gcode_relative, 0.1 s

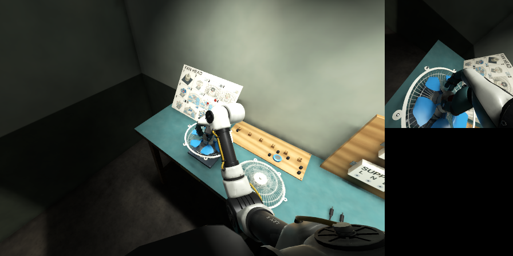R 527 -206 146, 0 -1 -100, 87 49 0, 31, tips 15 23 124, 23 69 125, 6 69 125, -10 40 66, -21 39 59. Base. Head -15 46. Camera 71 -25 708, 67 -18 -72, -26 -97 0

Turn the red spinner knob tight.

G91 G1 X0.1 Y-11.0 Z0.0 A0.0 B0.0 C0.0 S29.0
